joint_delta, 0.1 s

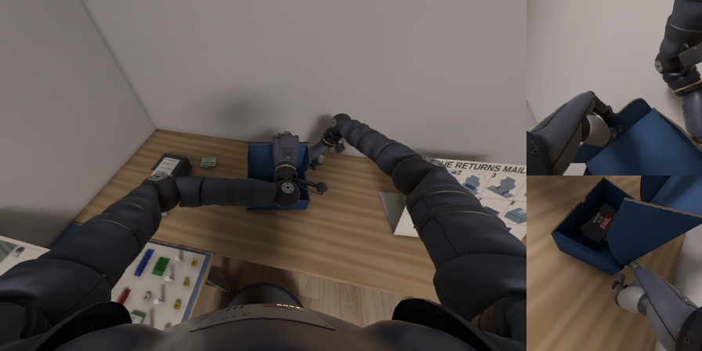R joints 69 25 -78 42 94 -76 -69, 619 -247 65, -14 -33 -93, 10 93 -34, 0, tips 30 83 86, 25 147 92, 5 40 64, -9 38 59, -21 38 55. L joints 61 7 -93 97 -34 -88 87, 583 -89 253, 84 0 -54, -54 12 -83, 0, tips 15 -40 123, 22 -53 126, 4 -52 126, -13 -49 123, -27 -50 108. Torso joints 759. Base. Head -1 52. Camera 122 0 664, 61 -1 -79, -1 -100 0

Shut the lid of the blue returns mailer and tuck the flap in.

R500496500491501499494500t500500500i504496505m500500500r500500500l500500500 L481491444450395487566500t500485494i498513494m499503498r501505498l499499501 B500500500
